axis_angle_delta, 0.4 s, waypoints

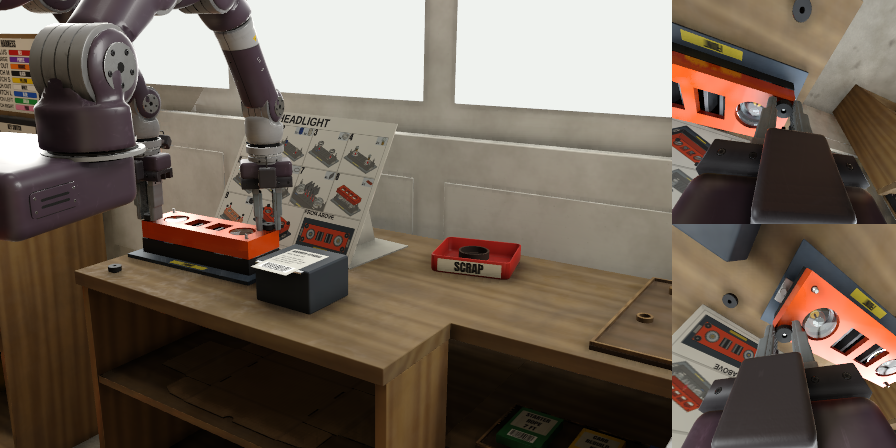R 519 -187 91, 0 -1 -100, -53 85 -1, 24. L 498 75 91, 1 0 -100, 3 100 0, 22. Base. Camera -675 -857 470, 88 39 -27, 40 -92 -1

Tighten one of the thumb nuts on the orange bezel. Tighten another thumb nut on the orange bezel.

right position: 0.0 0.0 0.0; rotation: -0.29 -0.27 -0.92 0.2; gripper: 0.0
left position: 0.0 0.0 0.0; rotation: 0.05 0.05 -1.00 0.9; gripper: 3.5
base: 0.0 0.0 0.0
